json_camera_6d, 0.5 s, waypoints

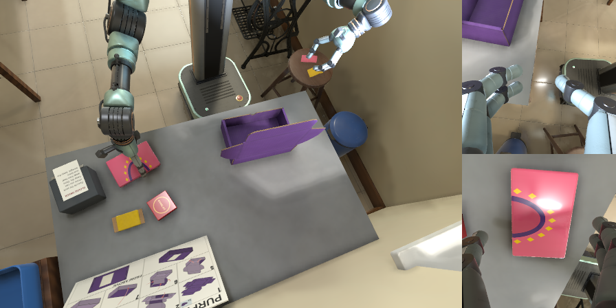R -337 11 820, -23 39 89, -65 -74 16, 126, tips 0 -73 145, 12 72 146, -12 72 146. L 313 -349 922, -68 48 55, -40 -88 26, 40, tips 0 29 146, 12 -28 146, -12 -28 146. Base. Camera 895, 11 -33 -94
{"right": {"position": [-0.337, 0.011, 0.820], "rotation": [-0.724, 0.540, -0.430, -0.649, -0.744, 0.159], "gripper": 0.126, "thumb": [0.000, -0.073, 0.145], "index": [0.012, 0.072, 0.146], "middle": [-0.012, 0.072, 0.146]}, "left": {"position": [0.313, -0.349, 0.922], "rotation": [-0.607, 0.045, -0.793, -0.404, -0.877, 0.260], "gripper": 0.040, "thumb": [0.000, 0.029, 0.146], "index": [0.012, -0.028, 0.146], "middle": [-0.012, -0.028, 0.146]}, "base": [0.000, 0.000, 0.000]}

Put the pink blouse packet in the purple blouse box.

{"right": {"position": [-0.343, 0.013, 0.823], "rotation": [-0.797, 0.455, -0.397, -0.563, -0.798, 0.214], "gripper": 0.126, "thumb": [0.000, -0.073, 0.145], "index": [0.012, 0.072, 0.146], "middle": [-0.012, 0.071, 0.146]}, "left": {"position": [0.314, -0.350, 0.923], "rotation": [-0.610, 0.041, -0.792, -0.401, -0.878, 0.263], "gripper": 0.040, "thumb": [0.000, 0.029, 0.146], "index": [0.012, -0.028, 0.146], "middle": [-0.012, -0.028, 0.146]}, "base": [0.000, 0.000, 0.000]}
